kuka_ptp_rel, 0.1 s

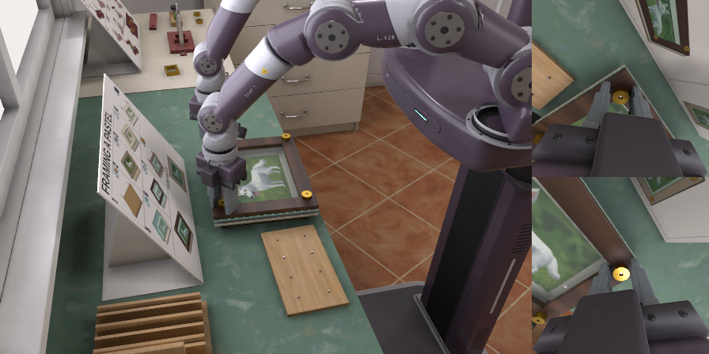R joints 7 54 30 67 1 30 -71, 515 -240 67, 0 1 -100, 90 -45 0, 31. L joints -23 63 24 52 0 40 66, 526 -8 67, 0 0 -100, 68 -74 0, 31. Torso joints 808. Base. Camera 620 822 792, -17 -77 -62, -98 21 1

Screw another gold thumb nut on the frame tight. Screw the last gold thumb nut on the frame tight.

R: PTP_REL {A1 -0.25, A2 -0.17, A3 0.19, A4 0.12, A5 -0.79, A6 -0.29, A7 -11.33}
L: PTP_REL {A1 0.29, A2 0.03, A3 -0.04, A4 -0.01, A5 0.94, A6 0.04, A7 10.54}
